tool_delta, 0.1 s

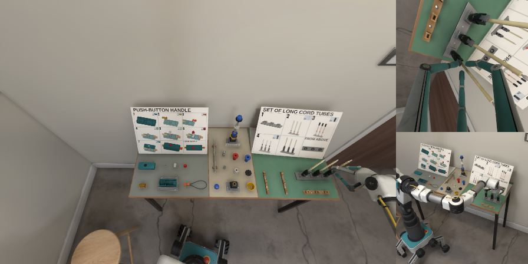R 705 890 326, 1 86 52, 1 -52 86, 20, tips 0 -16 199, 14 8 200, -14 8 199. Base. Camera 1013, -1 84 54, 100 1 0

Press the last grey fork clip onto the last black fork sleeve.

R500499501500500500490t500505500i495497500m503499500 B500500500
